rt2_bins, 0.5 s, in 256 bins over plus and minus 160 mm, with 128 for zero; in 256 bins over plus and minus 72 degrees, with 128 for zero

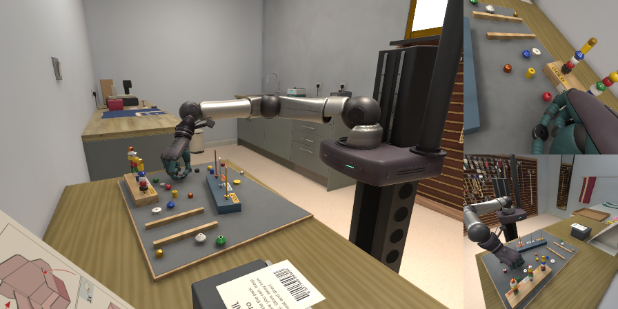R 653 -109 18, -7 8 -99, 72 70 0, 9, tips 18 29 107, 18 63 108, 6 44 68, -10 40 61, -21 40 55. Base. Camera 704 667 334, -27 -92 -30, -96 29 -2

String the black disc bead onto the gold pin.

0 104 183 180 128 128 107 255 128 128 128 128 128 128 128 129 125 127 129 126 128 129 126 128 128 128
